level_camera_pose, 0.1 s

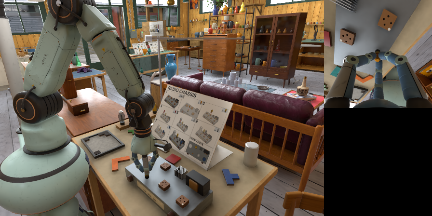R -82 475 574, -1 100 0, -81 0 -59, 9, tips 0 -13 146, 11 4 146, -9 9 146. Base. Camera 565, -2 38 92, 100 5 0
R480619393499600500419500441009t500500500i500500500m500500500 B500500500

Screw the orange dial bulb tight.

R480619393499600501408500462000t500511494i486496492m510489493
